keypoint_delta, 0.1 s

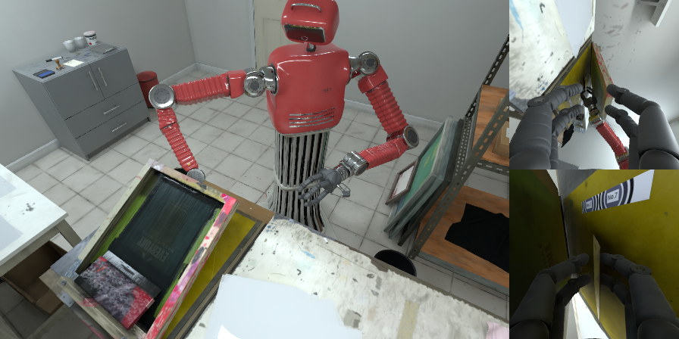R -369 892 614, -46 54 -70, 30 84 46, 13, tips 18 -14 147, 18 15 147, -18 15 147, -18 -14 146. L 143 766 671, -85 19 -49, -10 -97 -21, 34, tips 18 26 147, 18 -25 146, -18 -25 147, -18 25 147. Camera 946, -3 68 73, 100 5 0

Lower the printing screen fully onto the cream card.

R500500500499500499499500499t500500500i500500500m500500500r500500500 L500500500499496499500505501t500501500i500501500m500500500r500500500
